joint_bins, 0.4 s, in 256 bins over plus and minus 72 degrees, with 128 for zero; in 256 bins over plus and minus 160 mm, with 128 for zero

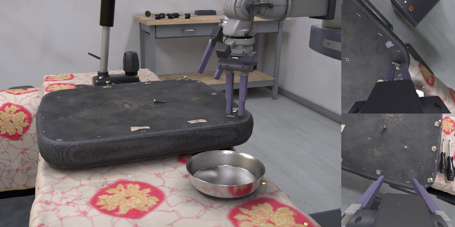R joints -12 21 26 0 -62 0, 596 -55 117, 46 10 -88, 21 -98 0, 80. L joints 6 94 95 0 -90 -138, 637 228 89, 0 0 -100, -74 67 0, 18. Torso joints 698. Camera 1019 1029 378, -25 -91 -32, -96 27 -1

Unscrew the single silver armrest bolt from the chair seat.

128 128 128 128 128 128 255 128 128 128 128 128 84 56 128
